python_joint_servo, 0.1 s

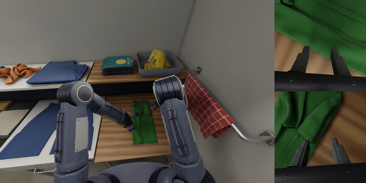R joints -29 56 -52 97 69 37 -93, 565 -191 875, 34 23 -91, 57 -82 0, 40. L joints -17 55 2 113 -89 9 34, 440 -6 814, 24 -29 -93, -92 -36 -12, 40. Torso joints 535. Base. Head -5 43. Camera 56 -7 1553, 72 -6 -69, -8 -100 0
right.servo_j([-0.511, 0.977, -0.908, 1.699, 1.202, 0.653, -1.630])
right.gripper.move(0.040)
left.servo_j([-0.293, 0.955, 0.043, 1.968, -1.561, 0.149, 0.595])
left.gripper.move(0.040)
torso.move(0.535)
base.move(0.000, 0.000, 0.000)
head.move(-0.082, 0.758)

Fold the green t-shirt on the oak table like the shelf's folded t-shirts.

left.servo_j([-0.233, 0.963, 0.192, 2.036, -1.384, 0.291, 0.288])
head.move(-0.080, 0.759)
